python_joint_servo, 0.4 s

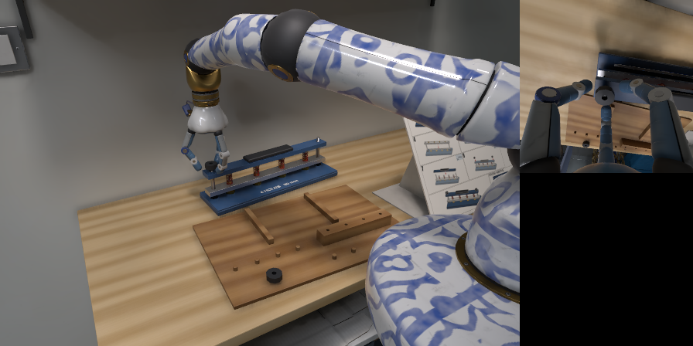R joints -35 72 -50 46 49 77 108, 665 196 109, 0 1 -100, -30 -96 -1, 45, tips 0 -32 146, 26 15 146, -26 15 146. Torso joints 569. Base. Camera -122 462 488, 80 -40 -44, -46 -89 -4
arm.servo_j([-0.610, 1.254, -0.867, 0.808, 0.848, 1.336, 1.877])
arm.gripper.move(0.045)
arm.move_thumb(0.000, -0.032, 0.146)
arm.move_index(0.026, 0.015, 0.146)
arm.move_middle(-0.026, 0.015, 0.146)
torso.move(0.569)
base.move(0.000, 0.000, 0.000)

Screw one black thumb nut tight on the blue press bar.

arm.servo_j([-0.608, 1.252, -0.864, 0.800, 0.842, 1.342, 1.857])
arm.gripper.move(0.046)
arm.move_thumb(0.000, -0.031, 0.146)
arm.move_index(0.027, 0.015, 0.147)
arm.move_middle(-0.027, 0.015, 0.147)
base.move(0.000, 0.000, 0.001)
